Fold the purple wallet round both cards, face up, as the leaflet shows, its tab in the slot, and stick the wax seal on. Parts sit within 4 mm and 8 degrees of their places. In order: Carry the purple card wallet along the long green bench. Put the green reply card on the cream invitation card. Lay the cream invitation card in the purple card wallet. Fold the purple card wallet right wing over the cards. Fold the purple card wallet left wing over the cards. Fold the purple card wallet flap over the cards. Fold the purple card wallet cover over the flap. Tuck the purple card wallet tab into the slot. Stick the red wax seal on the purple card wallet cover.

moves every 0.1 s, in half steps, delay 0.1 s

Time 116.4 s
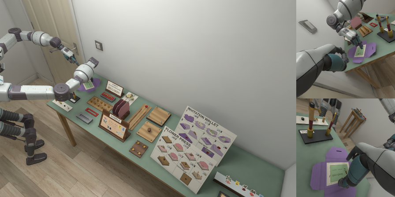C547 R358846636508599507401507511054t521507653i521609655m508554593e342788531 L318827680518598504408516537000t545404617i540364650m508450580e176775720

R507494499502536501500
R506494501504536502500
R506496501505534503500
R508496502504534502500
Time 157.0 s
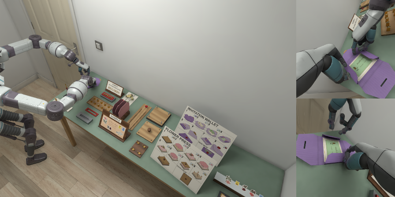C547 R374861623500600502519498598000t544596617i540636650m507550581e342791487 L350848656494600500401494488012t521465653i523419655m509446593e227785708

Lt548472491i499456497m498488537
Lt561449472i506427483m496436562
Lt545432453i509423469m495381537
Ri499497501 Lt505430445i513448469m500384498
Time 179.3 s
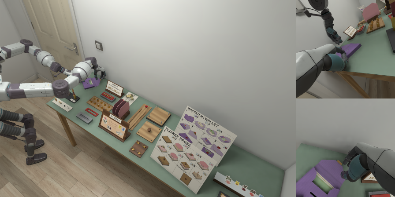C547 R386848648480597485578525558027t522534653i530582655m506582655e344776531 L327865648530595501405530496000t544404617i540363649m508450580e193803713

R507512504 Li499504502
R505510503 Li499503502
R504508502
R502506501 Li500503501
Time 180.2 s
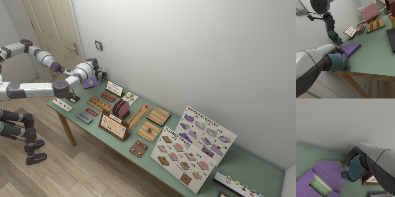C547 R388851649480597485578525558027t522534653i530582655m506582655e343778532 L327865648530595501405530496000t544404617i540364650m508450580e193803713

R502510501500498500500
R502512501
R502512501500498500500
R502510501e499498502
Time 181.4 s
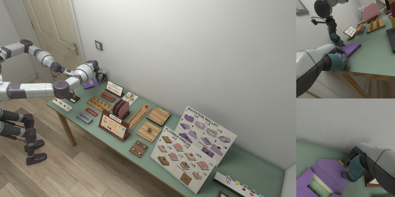C547 R388857649480597485577525559027t522534653i530582655m506582655e343781533 L327865648530595501405530496000t545404617i540364650m508450580e193803713

R500508500
R500500500 Li499503501
hold
hold
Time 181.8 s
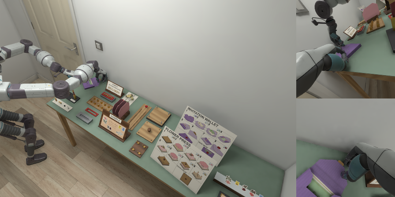C547 R388857650480597485577525559027t522534653i530581654m506582655e342781533 L327865648530595501405530496000t544404617i540364650m508450580e193803713

hold
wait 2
R495500502501500498500i500501500
R490498506503500495500
R489498503507500490500
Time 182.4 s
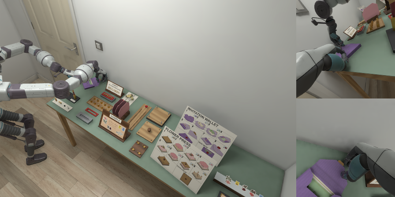C547 R388857650481597485577524559027t522534653i530582654m506582655e343781533 L327865648530595501405530496000t544404617i540364650m508450580e193803713

R489500499511500488500 Li500502501
R488502496515500481500
R488500494517500475500i500499500
R488498494519498476500
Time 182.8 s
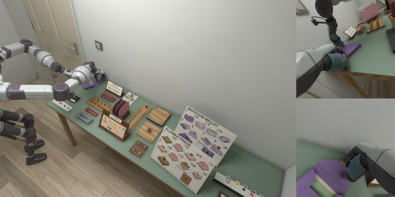C547 R386857650491599493579512560028t521534653i530582654m506582655e344782526 L327865648530595501405530496000t544404617i540364650m508450580e193803713

R488500494517498480500e504510454
R488504494514500482500e502510462
R488502494513500484500e501514469
R487502495507500490500i500498500
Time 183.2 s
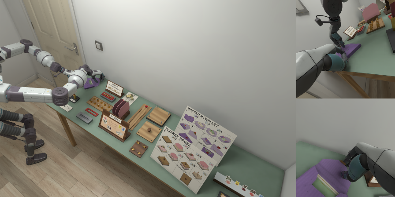C547 R384856649508600505579491561027t521535653i530583655m506582655e345784516 L327865648530595501405530496000t544404617i540364650m508450580e193803713

R490504497504500497500 L502502501
R495504497
R498502499499500502500i500496499
R498494499493500510500
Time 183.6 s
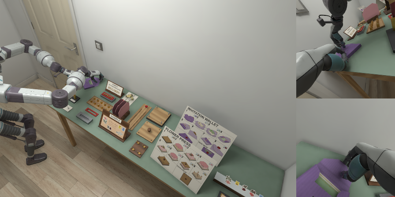C547 R382856648512599510579485560028t521534653i530584655m506582655e345786513 L327865648530595501405530496000t544404617i540364650m508450580e193803713

R500486500486500518500i500495499
R506476505482500522500
R513476509481500524500i500494499 Li500501500
R520482513483500523500e497472553
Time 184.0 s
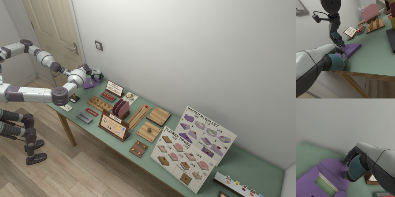C547 R382854648501600501580498561028t521534653i530582655m506582655e345781517 L327865648530595501405530496000t544404617i540365650m508450580e193803713

R528492512485500519500i500499499e495480554
R523504508488500514500i500502500 Li500501500
R513512505493500510500i500503501
R506508501495500504500 Li499500500
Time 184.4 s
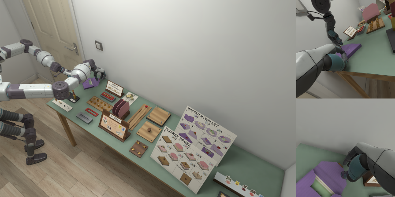C547 R386852650486599490578517560026t521534653i530579654m506582655e344778528 L327865648530595501405530496000t544404617i541365650m508450580e193803713

Li499501501
hold
Li499501501
R502502501
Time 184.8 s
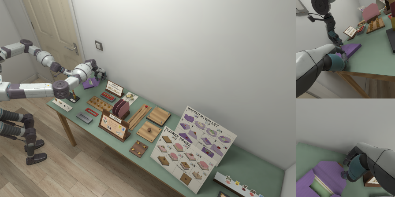C547 R387853650484598488578520560027t521534653i530581655m506582655e344778530 L327865648530595501405530496000t544404617i540364650m508450580e193803713

hold
hold
Li500501500
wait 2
R498510499498502504500
R496520498496504507500
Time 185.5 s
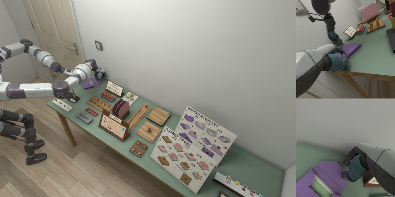C547 R387853650484598488578520560027t521534653i530581655m506582655e343778530 L327865648530595501405530496000t544404617i540364649m508450580e193803713

R496522498
R494518499498502504500
R484510501
R472502501499500502500
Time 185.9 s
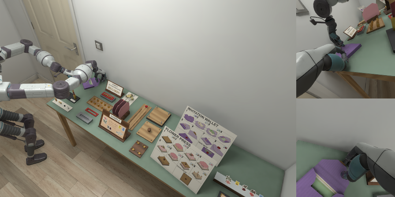C547 R385857650480597486578524557027t521534653i530581655m506582655e343780532 L327865648530595501405530496000t544404617i540364649m508450580e193803713

R466498500
R466498500e503492490
R467498499e504490488
R468498497 Li500501501
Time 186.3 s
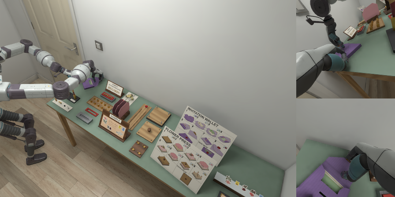C547 R378857650480597486578524558027t521534653i530581655m506582655e343780530 L327865648530595501405530496000t545404617i540364649m508450580e193803713

R467500494i500500499
R470496493
R473492491501500498500
R476486490
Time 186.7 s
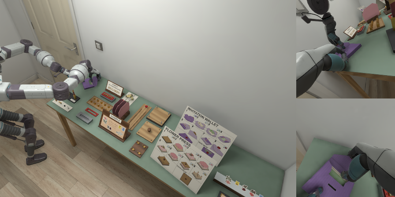C547 R371856648480597486578524557028t521534653i530582654m506582655e344779527 L327865648530595501405530496000t544404617i540364650m508450580e193803713

R476484490503498499500i500499500
R474482489504498497500
R476480490502500496500e504484479
R481478490501500498500i500498500e504482484
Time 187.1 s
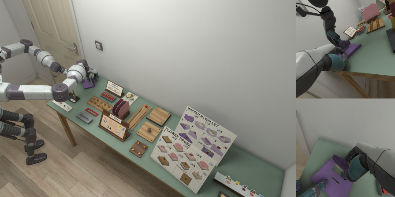C547 R366852646483598488578521559028t521534653i530583655m506582655e345778522 L327865648530595501405530496000t544404617i540364650m508450580e193803713

R484480492502500496500e503486486
R485486494504500497500i500498500 Li499500500
R490492497i500498500
R496500498500500500500
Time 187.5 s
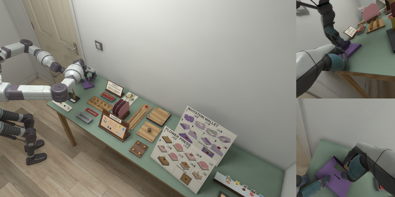C547 R363848644486598490579517559028t521534653i530582655m506582655e346775519 L327865648530595501405530496000t545404617i540364650m508450580e193803713

hold
Li500501500
hold
hold
R495490497497500505500i499499499 Li500501500
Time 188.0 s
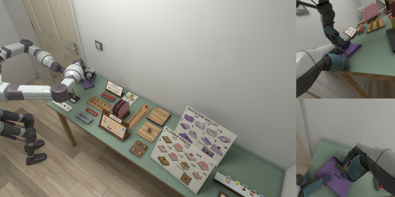C547 R362848644486598490579518559027t521534653i530581655m506582655e346775518 L327865648530595501405530496000t544404617i540364649m508450580e193803713

R488482494494498508500
R481488490496498503500
R473500486502500496500
R473510486506500492500i501500500
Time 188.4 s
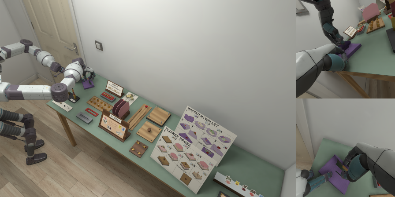C547 R359846642484598488578521559027t521534653i529581654m506582655e346774518 L327865648530595501405530496000t544404617i540363649m508450580e193803713

R475518487509498487500i501500500
R479524489514498482500e501512469
R484524492516500479500i500500501 Li500502501
R493522496517500477500
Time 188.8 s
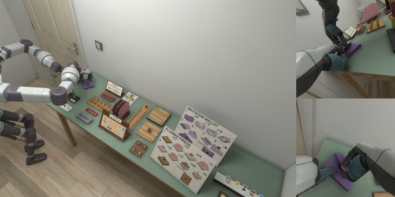C547 R355850640495600496579506560027t521534653i530581654m506582655e346776512 L327865648530595501405530496000t544404617i540363649m508450580e193803713

R501520498516500479500
R508514502512500486500i500501500
R511508506506500492500
R509504505
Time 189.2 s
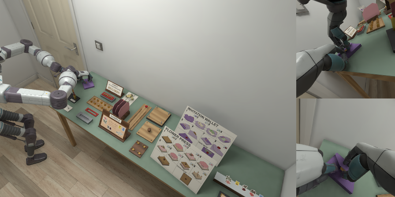C547 R356853640508599506579490560027t521534653i530581655m506582655e345781507 L327865648530595501405530496000t544404617i540364649m508450580e193803713

hold
Li499502501
hold
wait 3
R502502501i500500499
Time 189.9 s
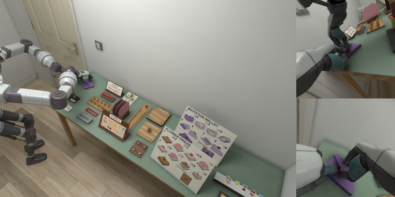C547 R356853641509599507579489560028t521534653i530582655m506582655e345782507 L327865648530595501405530496000t544404617i540364650m508450580e193803713

hold
hold
R500502500
Ri500500501
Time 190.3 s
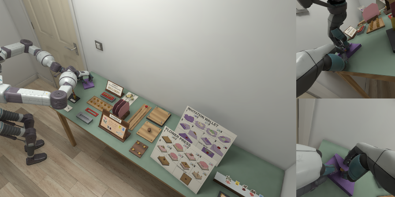C547 R356853641509599507579489560027t521534653i530582654m506582655e345782507 L327865648530595501405530496000t545404617i540364650m508450580e193803713

hold
R502502501
R504502500
R505502503
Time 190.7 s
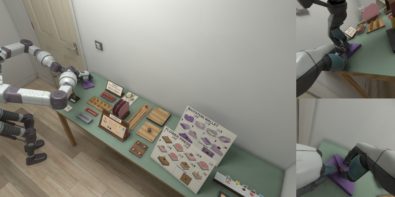C547 R356854641509599507579489560027t521534653i530582655m506582655e345782507 L327865648530595501405530496000t544404617i540364650m508450580e193803713

R505502503 Li500502501
R505502503
R505502503
hold
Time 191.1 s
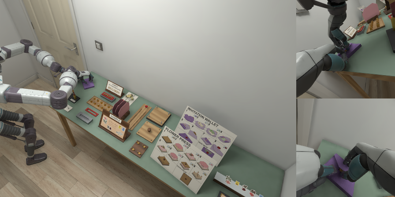C547 R358854641509599507579489560028t521534653i530582655m506582655e345782507 L327865648530595501405530496000t544404617i540364650m508450580e193803713

hold
Rt500501500
hold
hold
R496500498501500498500
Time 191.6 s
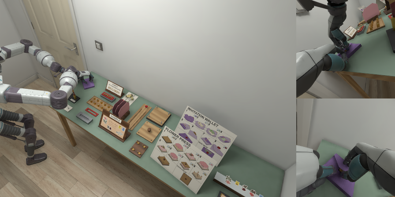C547 R358854642509599507579489560027t521534653i530582655m506582655e345782507 L327865648530595501405530496000t545404617i540364650m508450580e193803713

R491498495503500495500e501496494 Li500501500
R489494494504500493500
R493492496504500493500i500500499
R496494500503500495500
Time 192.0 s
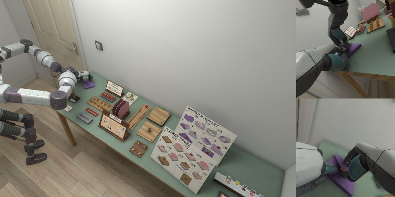C547 R356853641513599509579484560027t521534653i530582655m506582655e345782506 L327865648530595501405530496000t544404617i540364649m508450580e193803713

hold
R504502502 Li500502501
R505504503
R507504504i500500501
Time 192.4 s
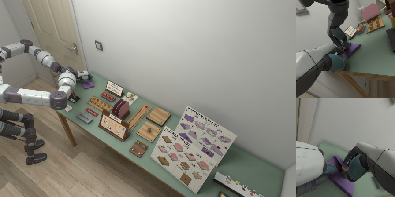C547 R356852641514598510579482559027t521534653i530582654m506582655e345782506 L327865648530595501405530496000t544404617i540364649m508450580e193803713

R508504502
R508504502
R505504503
R505504503
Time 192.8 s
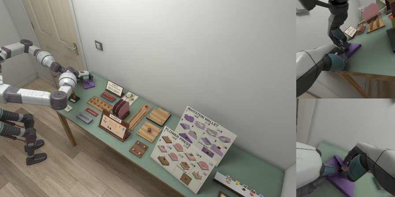C547 R358853642514598510579482559027t521534653i530582655m506582655e345783506 L327865648530595501405530496000t544404617i540364650m508450580e193803713

R507504504t500500499i500499500
hold
hold
hold
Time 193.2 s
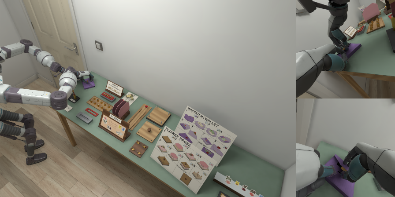C547 R359853642514598510579482559028t521534653i530582655m506582655e345783507 L327865648530595501405530496000t544404617i540364650m508450580e193803713

Rt500501500
hold
hold
R500502500499500502500
R500504500497500505500t500501501 Li499502500
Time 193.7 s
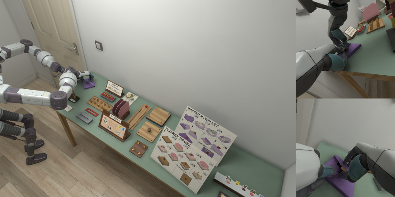C547 R359853642514598510579482559028t521533653i530582655m506582655e345783507 L327865648530595501405530496000t545404617i540364650m508450580e193803713

R500504500497500505500i500500499
R500504500497500505500
R500504500497498505500t500502500i500499499 Li500503501
R500504500497498505500 Li500504501
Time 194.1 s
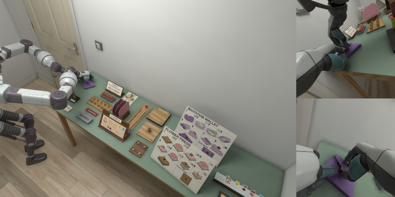C547 R358854642511599509579486559029t521533654i530583654m506582655e345783507 L327865648530595501405530496000t544404617i540364649m508450580e193803713

Rt499502499i500499500 Li500504502
hold
L500504500i499504502
Rt500499500i500501501 Li500503501
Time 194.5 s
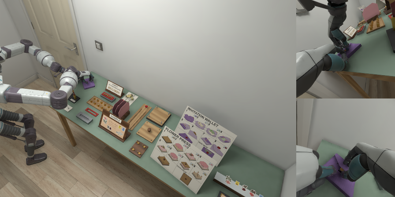C547 R358854642509599507579489560026t521535653i530581654m506582655e345782507 L327865648530595501405530496000t545404617i540364650m508450580e193803713

L500502500
L500502500499500502500
Li500502501
R498502499499502502500t501499500
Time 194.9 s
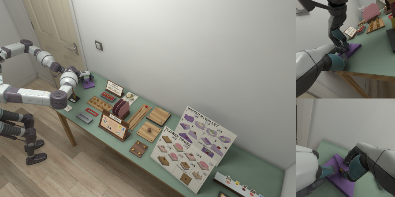C547 R358854642509599507579488560027t521535653i530582655m506582655e345782507 L327865648530595500405530496000t544404617i540365650m508450580e193803713

hold
R498502499
hold
hold
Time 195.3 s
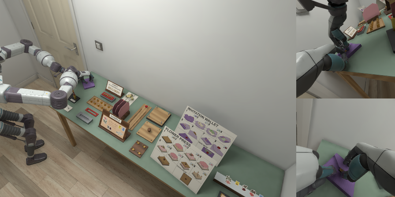C547 R358854642508599507580489560027t521534653i530582655m506582655e345782507 L327865648530595500405530495000t544404617i540364650m508450580e193803713

hold
R502500501498500504500
R504500502497500505500i500499499
R505502503497500505500
